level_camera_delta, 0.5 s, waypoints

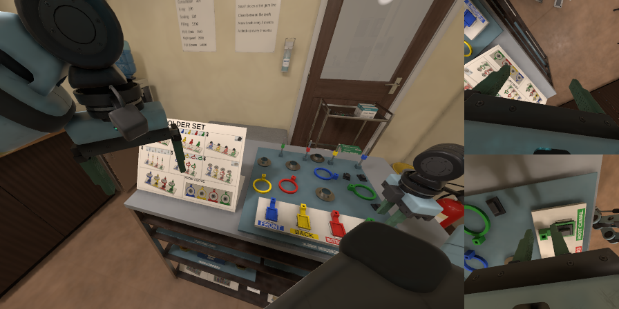R 457 419 262, 0 100 0, -20 0 -98, 31. L -154 197 206, 0 100 0, -89 0 -45, 110. Base. Camera 1358, 0 59 81, 100 0 0

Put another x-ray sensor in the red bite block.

R568517575501488500500 L500500501 B500500500
